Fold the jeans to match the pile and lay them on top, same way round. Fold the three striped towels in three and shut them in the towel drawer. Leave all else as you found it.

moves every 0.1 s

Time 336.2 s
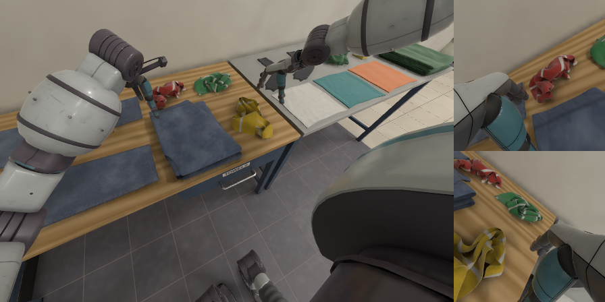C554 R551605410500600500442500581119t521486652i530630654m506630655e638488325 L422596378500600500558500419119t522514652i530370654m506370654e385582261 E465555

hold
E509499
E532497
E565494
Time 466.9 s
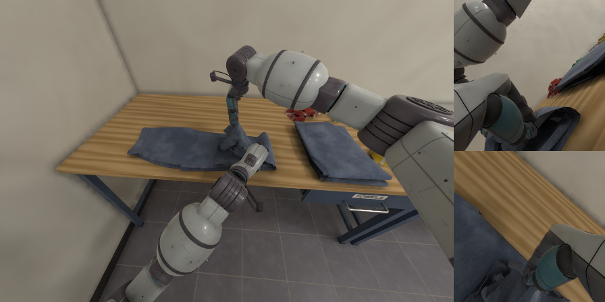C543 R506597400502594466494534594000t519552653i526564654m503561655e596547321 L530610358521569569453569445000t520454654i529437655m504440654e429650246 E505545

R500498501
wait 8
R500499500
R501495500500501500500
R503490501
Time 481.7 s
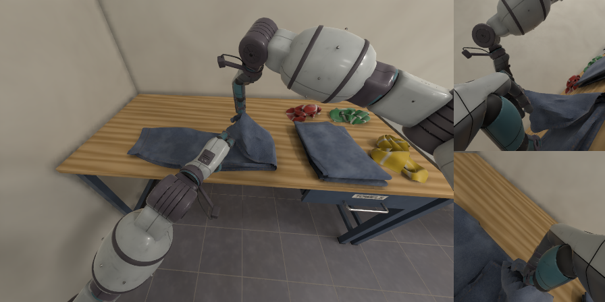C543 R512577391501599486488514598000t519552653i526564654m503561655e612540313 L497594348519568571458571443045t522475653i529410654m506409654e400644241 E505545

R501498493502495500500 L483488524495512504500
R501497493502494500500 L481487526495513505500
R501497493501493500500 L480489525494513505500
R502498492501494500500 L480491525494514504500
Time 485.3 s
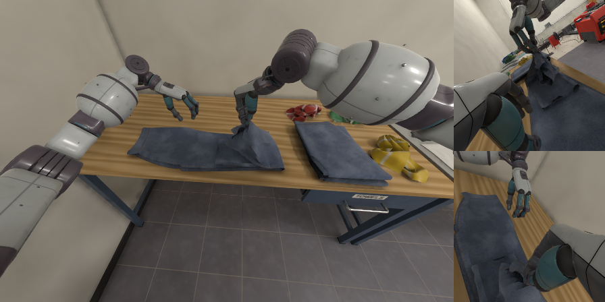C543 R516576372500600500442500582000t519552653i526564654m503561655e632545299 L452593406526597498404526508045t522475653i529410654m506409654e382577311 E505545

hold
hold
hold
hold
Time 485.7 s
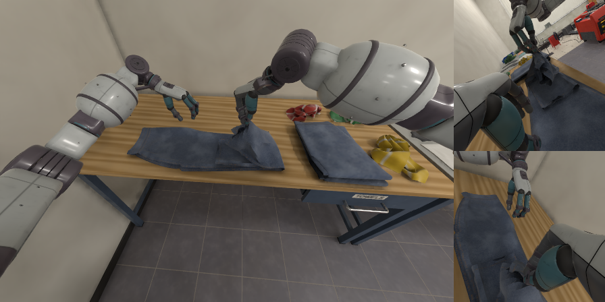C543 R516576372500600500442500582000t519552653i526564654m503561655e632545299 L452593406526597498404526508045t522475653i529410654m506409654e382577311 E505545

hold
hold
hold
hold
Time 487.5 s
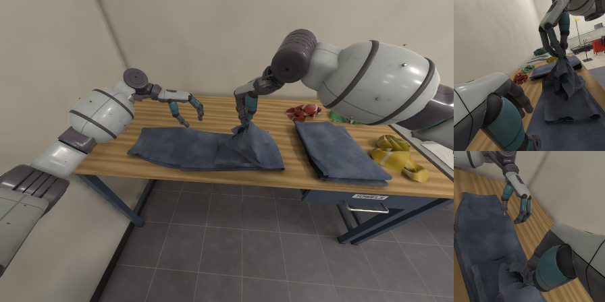C543 R516576372500600500442500582000t519552653i526564654m503561655e632545299 L461594399540591488413533463045t522475653i529410654m506409654e373585300 E505545

L510502492492485495500
L510503491492486495500
L510503491492486495500
L510503491492486495500
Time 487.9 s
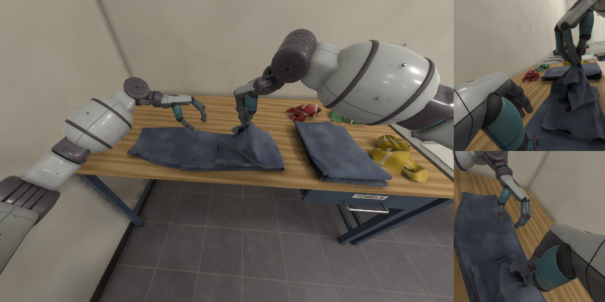C543 R516576372500600500442500582000t519552653i526564654m503561655e632545299 L466595395549586487426533442045t522475653i529410654m506409654e369588294 E505545

L510502492492486495500
L511502492492486495500
L510503491492486496500e487499486
L510502491492486496500e487497487
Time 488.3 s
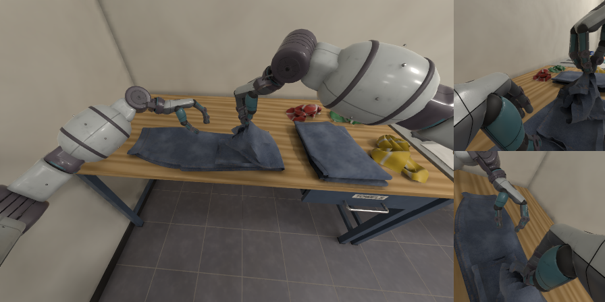C543 R516576372500600500442500582000t519552653i526564654m503561655e632545299 L471595392557581487442529424045t522475653i529410654m506409654e364588288 E505545

L510502491492485495500
L511503491492485495500
L511503491492486496500
L510503491492486496500
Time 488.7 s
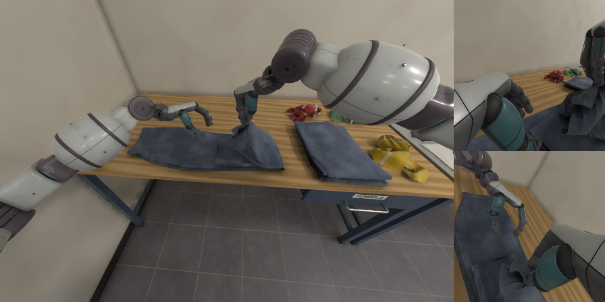C543 R516576372500600500442500582000t519552653i526564654m503561655e632545299 L476596388564576491461522411045t522475653i529410654m506409654e360588284 E505545

L510503491492486495500
L511502491492486495500
L511502491492486496500
L511502491492486496500
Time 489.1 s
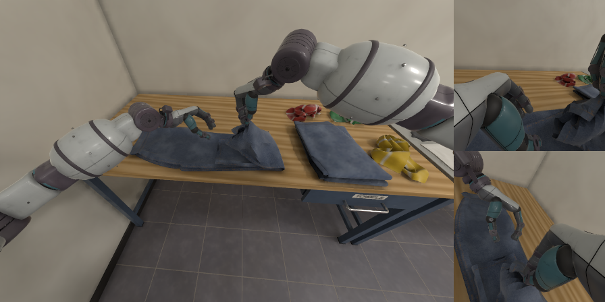C543 R516576372500600500442500582000t519552653i526564654m503561655e632545299 L480597385570571495479514403045t522475653i529410654m506409654e359590281 E505545

L511502491492485496500
L511503491492486496500
L509502492493489496500
L506501494495492497500e504507499
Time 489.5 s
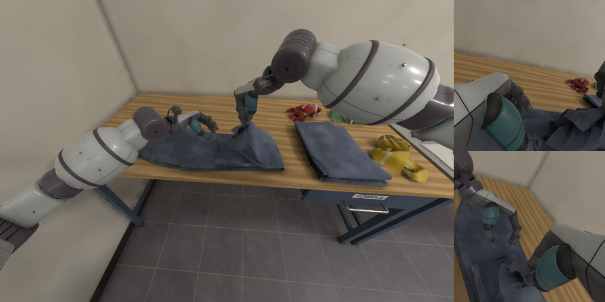C543 R516576372500600500442500582000t519552653i526564654m503561655e632545299 L485598382575566502500503400045t522475653i529410654m506409654e361595279 E505545

Le502502501
L502501499499499500500
hold
L500500500
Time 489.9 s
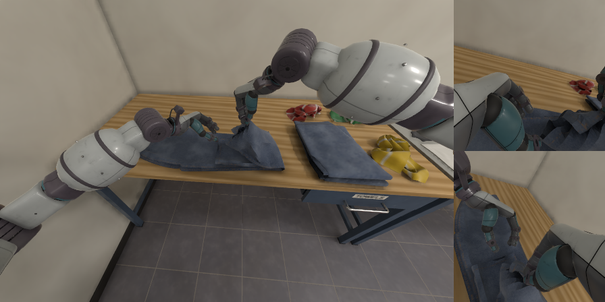C543 R516576372500600500442500582000t519552653i526564654m503561655e632545299 L486598381576565504505499400045t522475653i529410654m506409654e362596279 E505545

hold
hold
hold
hold
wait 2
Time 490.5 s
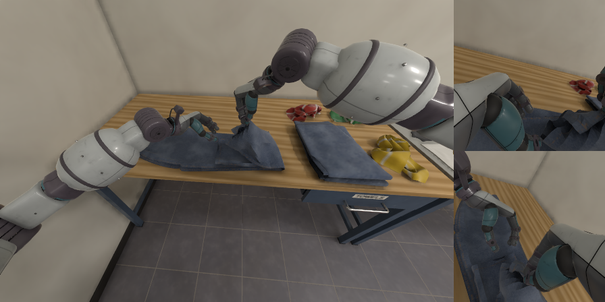C543 R516576372500600500442500582000t519552653i526564654m503561655e632545299 L486598381576565504505499400045t522475653i529410654m506409654e362596279 E505545

L503502500
L506504501
L510507501
L513509501
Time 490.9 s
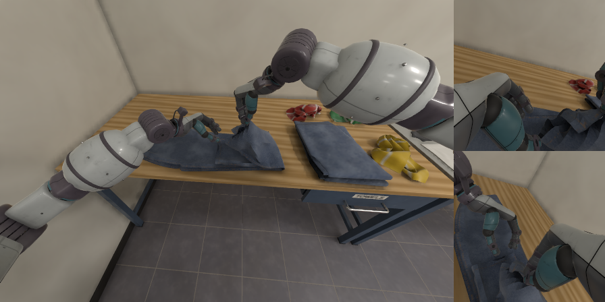C543 R516576372500600500442500582000t519552653i526564654m503561655e632545299 L489600381576565503505499400045t522475653i529410654m506409654e364597280 E505545

L514510501
L514510501
L513510501501499500500
L514510501
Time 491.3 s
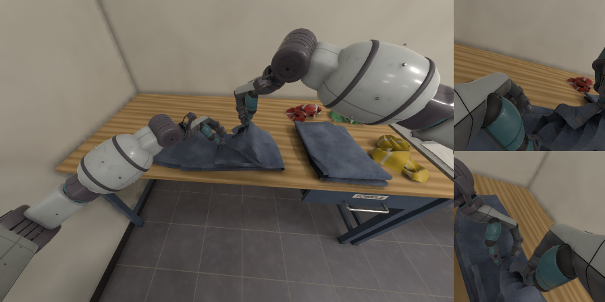C543 R516576372500600500442500582000t519552653i526564654m503561655e632545299 L495604382576565504506500400045t522475653i529410654m506409654e369602281 E505545

L514510501
L514509502500500501500
L514509501e511505505
L513509501e510505504
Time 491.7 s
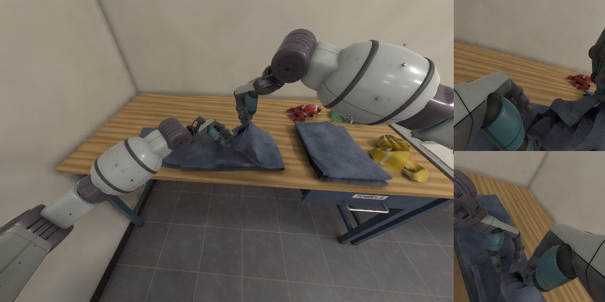C543 R516576372500600500442500582000t519552653i526564654m503561655e632545299 L501608382576565504505500400045t522475653i529410654m506409654e374606283 E505545

L511508501
L508506501
L504502501
hold
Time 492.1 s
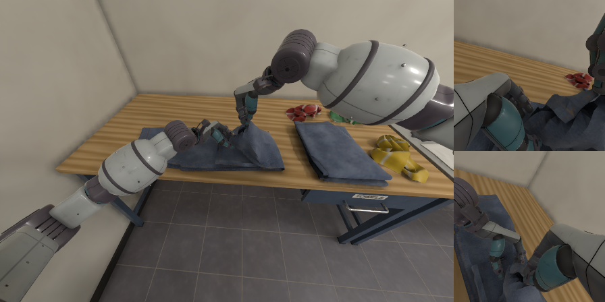C543 R516576372500600500442500582000t519552653i526564654m503561655e632545299 L504610383575565504506500400045t522475653i529410654m506409654e377608284 E505545

hold
hold
Lt500497500i500502500m500503500
Lt500495500i500503500m500504500
Lm500505500
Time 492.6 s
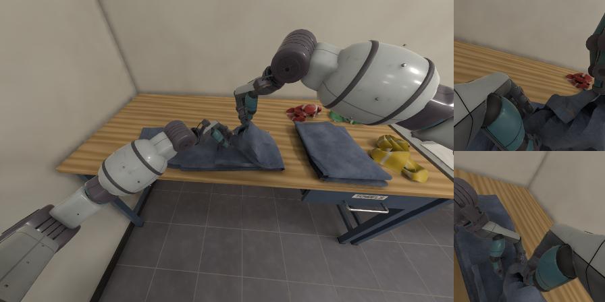C543 R516576372500600500442500582000t519552653i526564654m503561655e632545299 L504610383576565504506500400041t522473653i529411654m506412654e377608284 E505545

Lt500496500i500503500m500504500
Lt500496500i500503500m500504500
Lm500504500
Lt499496500i500503500m500504500
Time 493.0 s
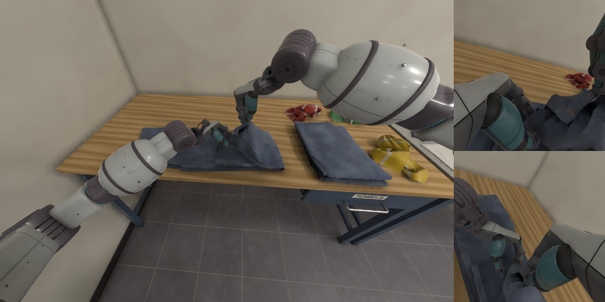C543 R516576372500600500442500582000t519552653i526564654m503561655e632545299 L504610383576565504506500400033t522468653i529414654m506416654e377608284 E505545

Lt499496500m500504500
Lt500496500i500503500m500504500
Lt500496500i500503500m500504500
Lt500496500m500505500
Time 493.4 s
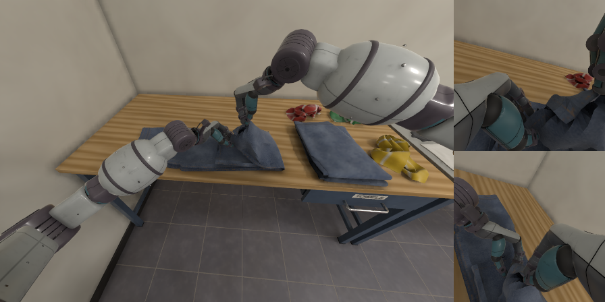C543 R516576372500600500442500582000t519552653i526564654m503561655e632545299 L504610383576565504506500400024t521464653i529417654m506421654e377608284 E505545

Lt500496500i501503500m500505500
Lt500496500i501503501m500505500
Lt500496500m500505500
Lt500496500i500504500m500505500
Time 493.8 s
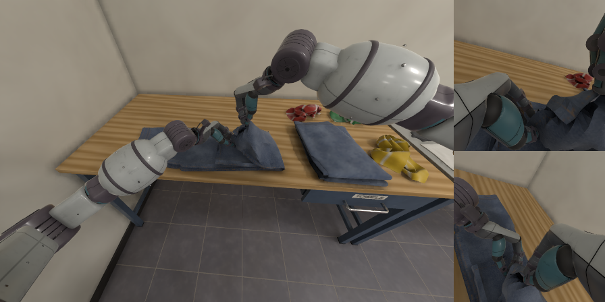C543 R516576372500600500442500582000t519552653i526564654m503561655e632545299 L504610383576565504506500400014t522459653i530421655m506428654e377608284 E505545

Lt500496500i500506500m500505500
Lt500496500i500506500m500505500
Lt500496500i500505500m500505500
Lt500496500i500506500m500505500
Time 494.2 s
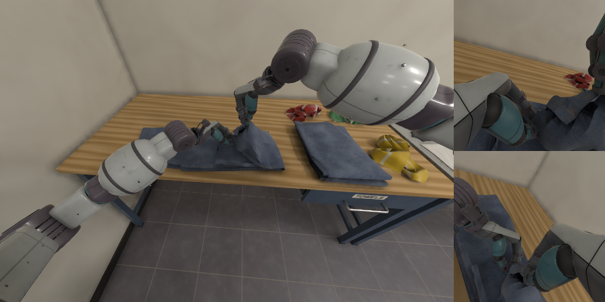C543 R516576372500600500442500582000t519552653i526564654m503561655e632545299 L504610383576565504506500400004t522455653i530427655m506433655e377608284 E505545

Lt500496500i500506500m500505500
Lt500495500i500506500m500504500
Lt500495500i500507500
Lt500494499i500507499
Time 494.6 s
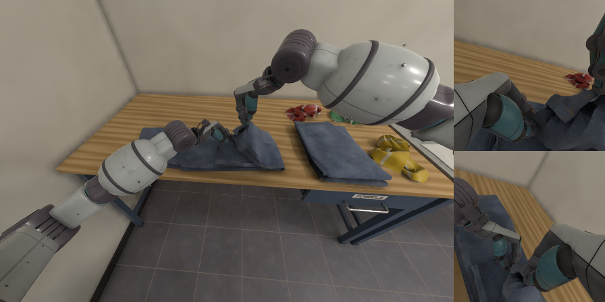C543 R516576372500600500442500582000t519552653i526564654m503561655e632545299 L504610383576565504506500400000t522452654i530433655m506437655e377608284 E505545

Lt500492498i499506498m500504498
Lt501481493i499513495m500507496
Lt503470488i498519492m501510495
Lt503467486i498522490m501511494
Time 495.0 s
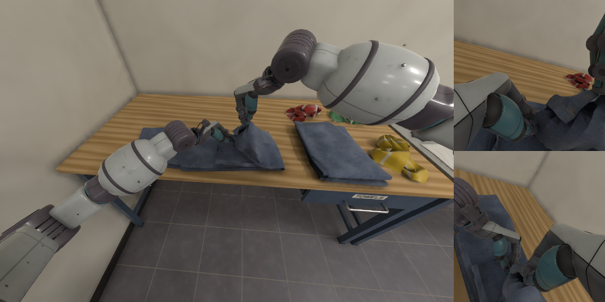C543 R516576372500600500442500582000t519552653i526564654m503561655e632545299 L504610383576565504506500400000t521450654i529434656m506439655e377608284 E505545

Li499522490
hold
hold
hold
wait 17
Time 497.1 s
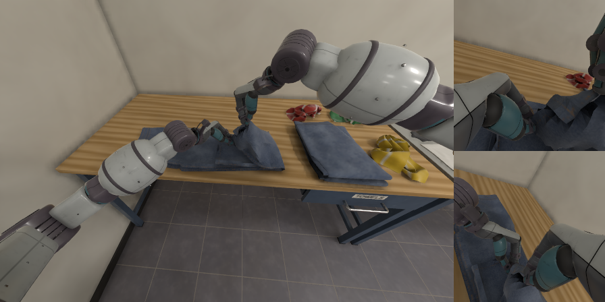C543 R516576372500600500442500582000t519552653i526564654m503561655e632545299 L504610383576565504506500400000t519447653i528433656m505444652e377608284 E505545

R499501503499501500500 L499500497
R497503507498503499500 L498500495499499500500
R495505512497505498500 L496501492497498501500
R493506516497506498500 L495500490497499502500
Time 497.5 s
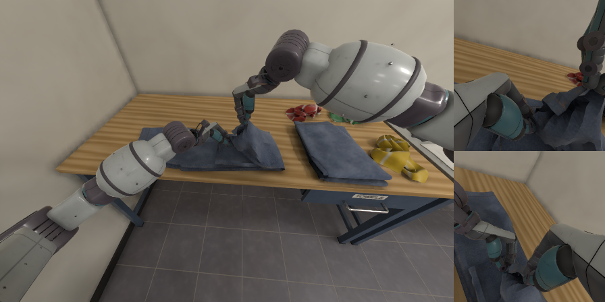C543 R515578375502600497446504584000t519552653i526564654m503561655e629545301 L503611380575566504507498400000t519447653i528433656m505444652e376608283 E505545

R493507517497506498500 L495500489497499502500
R494508516496507498500 L495500490497499501500
R494509515496507498500 L495500490496499501500
R494509515496507498500e484496512 L495500490496498502500
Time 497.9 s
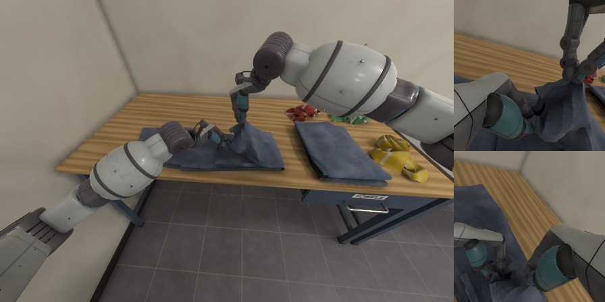C543 R512582382504599490455511589000t519552653i526564654m503561655e622545307 L500610376574568502509493401000t519447653i528433656m505444652e374607282 E505545

R494509514497506497500 L495501491497498502500
R495509513497506497500 L495501491497499502500
R495511511497507498500 L495501492496499502500
R495511511497507499500 L496501493496499501500
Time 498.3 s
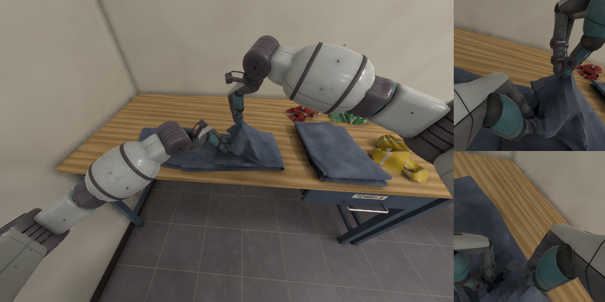C543 R510586387506599484465517592000t519552653i526564654m503561655e615545311 L498611372572570501512488401000t519447653i528433656m505444652e372606281 E505545

R496512511497506499500 L496501493497499501500
R496513510497506499500 L496501493498499501500
R495513509497506499500 L496502493498499502500
R495513510497506499500 L496503493497499502500
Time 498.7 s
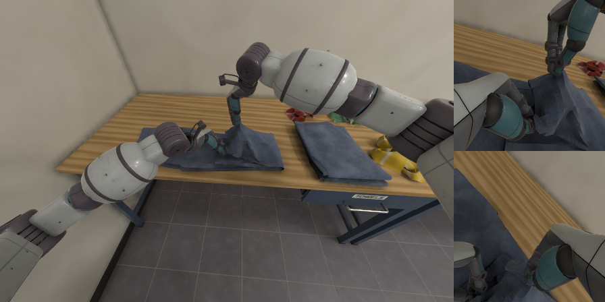C543 R508591391505598479473522594000t519552653i526564655m503561655e610546315 L497612369571571499514485402000t519447653i528433656m505444652e371606280 E505545

R496514510497506499500 L496503494497499501500
R496515509497506499500 L496503494497499501500e495496499
R496515508497505499500 L496504494497499501500e495496500
R496515508497506499500e488502506 L496504495498499501500
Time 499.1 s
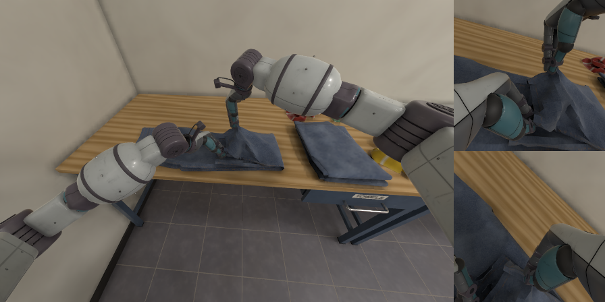C543 R507597394504596474480526594000t519552653i526564655m503561655e604548317 L495613367570572498516482403000t519447653i528433656m505444652e369604279 E505545

R497517507497506499500 L496505495497499501500
R497517507497506499500 L496504495497499501500
R497518506497506499500 L497505495497499501500
R497517506497505499500 L497505496498499502500
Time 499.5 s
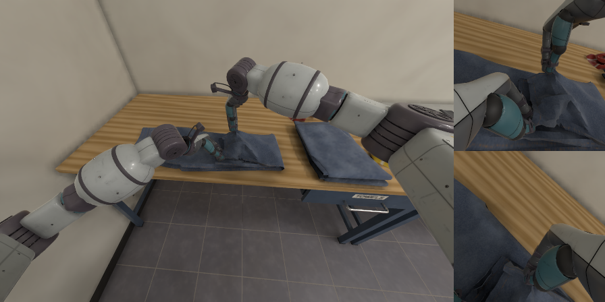C543 R506604397503595469489532594000t519553653i526565655m503561655e599551319 L493615364569572496517478404000t519447653i528433656m505444652e368604278 E505545

R497514504498504500500 L497504497498499501500
R499511503499504500500 L498503498
R499506501 L500502499499500501500
hold
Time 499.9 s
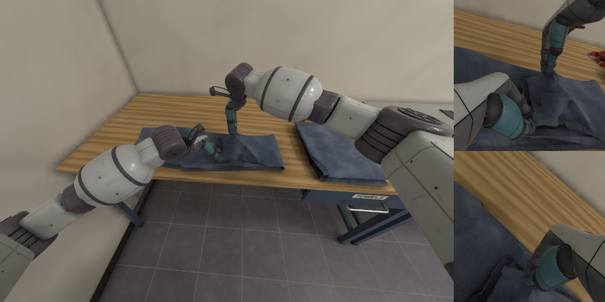C543 R505609398502594466494534594000t519553653i526565655m503561655e597553320 L493617364568573495519477405000t519447653i528433656m505444652e368604278 E505545

L500500500
R500500500
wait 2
R500502501
R500504502501501500500 L500500499
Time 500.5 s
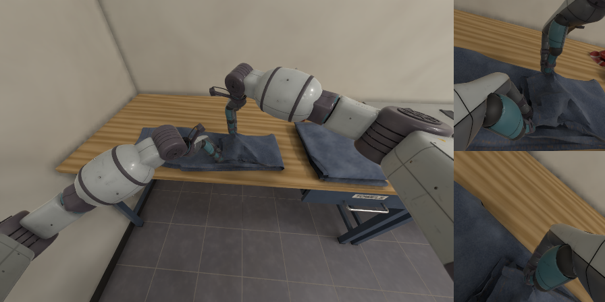C543 R505609398502594467494534594000t519553653i526565655m503561655e596553320 L493617363568573495519477405000t519447653i528433656m505444652e368604278 E505545

R500507504502501500500 L499501498
R500508505502501500500 L499502498500500499500
R500510505503502500500 L499502498
R500510506503502500500e500501500 L499502498
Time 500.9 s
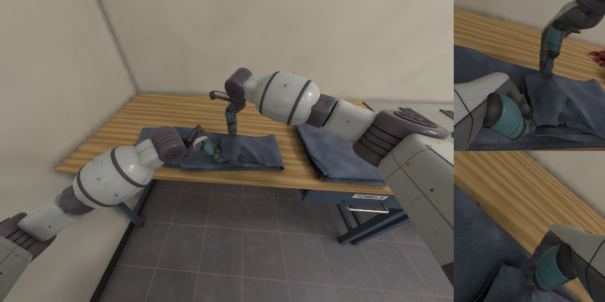C543 R505613400501595470496530595000t519553653i526565655m503561655e596555320 L492617363568573495518477405000t519447653i528433656m505444652e367604277 E505545

R500510506503502500500 L500502498
R500508506503502500500 L500502498
R500507504 L500502498
R500505503502501500500
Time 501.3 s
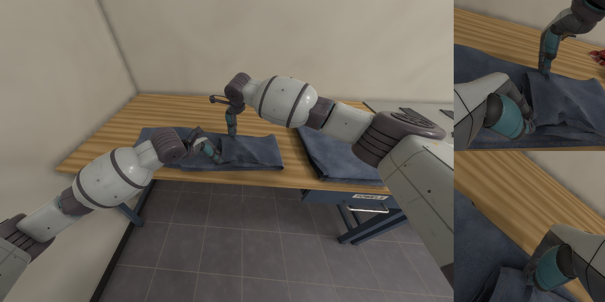C543 R505616402501596472498528596000t519553653i526564655m503561655e596556320 L492618362568573495518477405000t519447653i528433656m505444652e367604276 E505545

R500503502 L499501499
hold
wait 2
Rt505524490i503483493m503493496 L500499500t505476489i501519491m501502498
R500500501501500500500t503503497i503499498m502507499 Lt503496496i501504496m500490501
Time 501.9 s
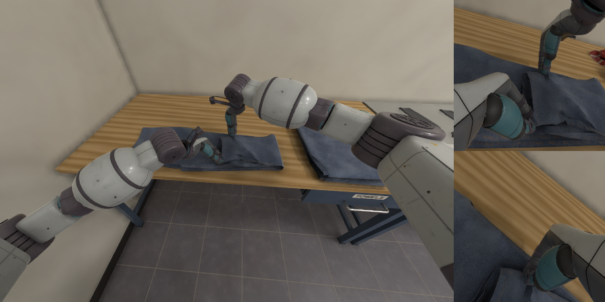C543 R505617403500596474499526596000t519552653i526564655m504561655e596556320 L492618362568573495518476405000t520447653i529433656m505443652e367604276 E505545

R500499501t502483500i502517500m501519500 L499499500t502515500i501486500m499475503
R500499501501500500500t502479501i501523501m501522500 L498499500t501524501i499481500m500472503
R500498502502500500500t501474501i501519501m501517500 L498498500499500500500t501528502i500479500m501482501
Rt500484500i501513500m501514500 Lt500516501i500489499m502486500
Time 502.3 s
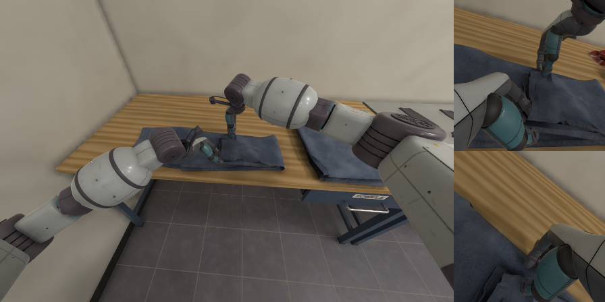C543 R505616404500597476499524597030t522533654i529585655m506583654e596556319 L491617362568573495518476405030t522467653i530415655m505418654e366604276 E505545

R500499501502500500500 L499499501t500506500m501489500
R500499501t500498500 L498499501i500501500m501490500
R500499502501500500500 L498498501t500499500
R500498502501500500500 Lm500498500
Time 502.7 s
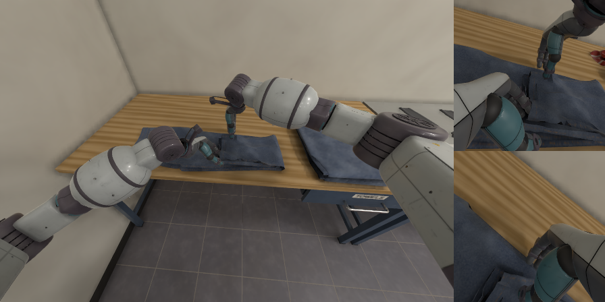C543 R505616404500597478499522597045t521525653i529591655m506591654e597556319 L491617362568573495518476405043t522473653i530412654m507407654e366603276 E505545

R500499501502500500500 L499499501
Lm499501501
R500500500 Lm499502501
Lm499503501
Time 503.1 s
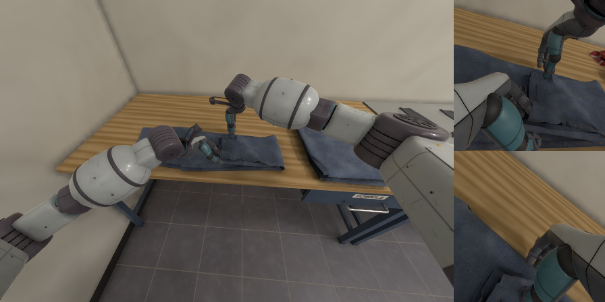C543 R505616405500598479499521598045t521525653i529591655m506591654e597556319 L491617362568573495518476405042t522472653i530412655m506407655e366603276 E505545

Lm500504500
hold
Lm500503499
L499499500m500501500
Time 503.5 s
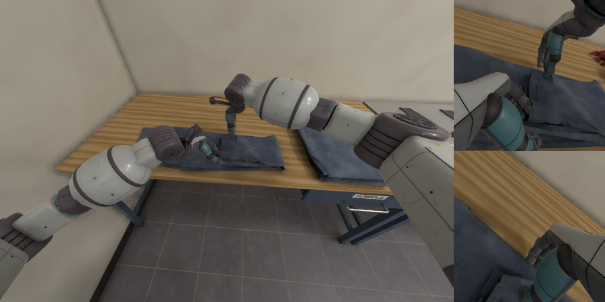C543 R505615405500598479499521598045t521525653i529591655m506591654e597556319 L491617362568573495518476405040t522472653i530412655m506412654e366603276 E505545

R501493501 L494494501
R501484502501500500500 L488488502
R503474504502500500500 L480480504
R504468504502500500500e505483500 L473475505501501501500
